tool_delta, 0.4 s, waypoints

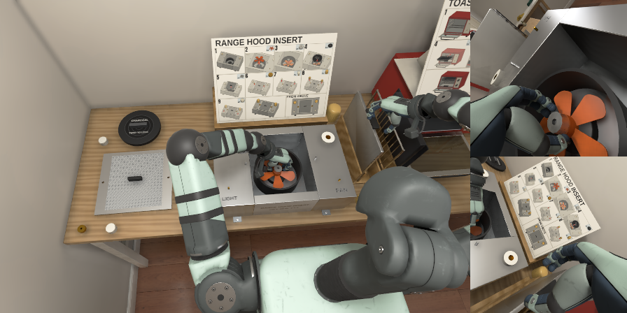R 426 657 479, 0 100 1, -51 -1 86, 48, tips 12 9 105, 20 69 106, 5 70 105, -8 34 55. L 165 901 453, 0 100 -1, -98 0 -17, 37, tips 12 -15 104, 20 -64 105, 5 -64 105, -8 -34 55. Base. Camera 975, 1 87 49, 100 -1 0

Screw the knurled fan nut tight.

R500500500500500500501t500500500i500500500m500500500r500500500 L501500499500499401501t500500500i500499500m500500500r500500500 B500500500
